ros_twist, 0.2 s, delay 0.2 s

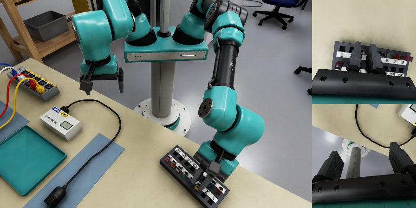R 636 -256 993, 0 0 -100, 0 -100 0, 94. L 907 10 880, 40 -49 -78, -77 -64 1, 15. Camera 1111 -129 1412, -68 5 -73, 7 100 1

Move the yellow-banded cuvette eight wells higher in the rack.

right_twist: {linear: {x: 0.000, y: 0.000, z: 0.000}, angular: {x: 0.00, y: 0.00, z: 0.00}}
right_gripper: {position: 0.094}
left_twist: {linear: {x: -0.001, y: -0.001, z: -0.004}, angular: {x: 0.00, y: 0.00, z: 0.00}}
left_gripper: {position: 0.015}
